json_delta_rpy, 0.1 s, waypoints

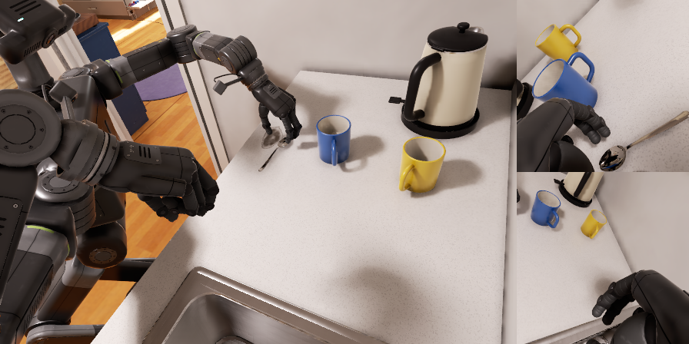R 260 -390 248, 0 0 -100, 100 0 0, 24, tips 15 27 124, 24 66 126, 6 66 125, -9 40 66, -21 39 59. L 501 -41 41, -1 2 -100, -59 81 2, 49, tips 15 -15 124, 23 -79 125, 6 -79 125, -10 -40 66, -22 -39 60. Camera 322 -730 595, 11 72 -69, 94 -30 -16

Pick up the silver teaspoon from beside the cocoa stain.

{"right": {"position": {"x": 0.4, "y": -0.3, "z": -0.6}, "rotation": {"roll": -0.1, "pitch": 0.0, "yaw": 0.0}, "grip": 0.24, "thumb": {"thumb_x": 0.1, "thumb_y": 0.9, "thumb_z": -0.5}, "index": {"index_x": -0.1, "index_y": -0.7, "index_z": 0.2}, "middle": {"middle_x": 0.0, "middle_y": -0.7, "middle_z": -0.4}, "ring": {"ring_x": -0.3, "ring_y": 0.2, "ring_z": 0.1}, "little": {"little_x": -0.4, "little_y": -0.8, "little_z": 0.8}}, "left": {"position": {"x": 0.8, "y": 1.1, "z": -7.0}, "rotation": {"roll": -0.1, "pitch": 0.0, "yaw": 0.7}, "grip": 0.49, "thumb": {"thumb_x": 0.0, "thumb_y": -1.1, "thumb_z": 0.0}, "index": {"index_x": 0.0, "index_y": 0.6, "index_z": 0.2}, "middle": {"middle_x": 0.0, "middle_y": 1.1, "middle_z": 0.0}, "ring": {"ring_x": -0.8, "ring_y": 0.4, "ring_z": 0.0}, "little": {"little_x": 1.1, "little_y": -0.1, "little_z": 0.0}}}
